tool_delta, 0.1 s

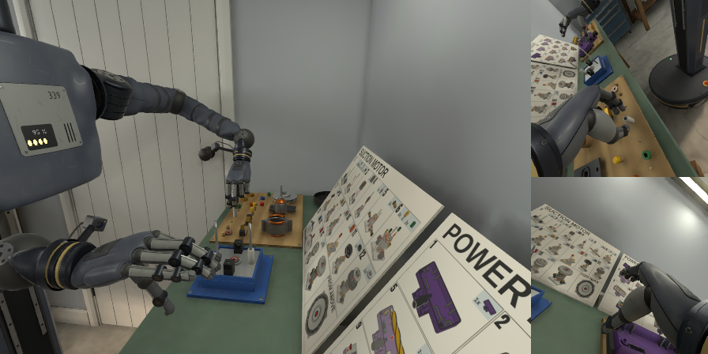R -110 246 313, 77 64 2, 64 -76 -11, 96, tips 15 -12 123, 21 106 124, 4 106 125, -13 107 122, -28 104 102. L -105 320 816, 0 100 0, 14 0 99, 26, tips 15 -26 124, 23 -67 126, 6 -68 125, -10 -40 66, -22 -40 59. Base. Camera 372, 0 28 96, 100 1 0

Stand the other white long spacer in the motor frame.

R500500500t500500500i500500500m500500500r500500500l500500500 L500499514499501501501t499500500i501501500m500500500r500499499l500500499 B500500500
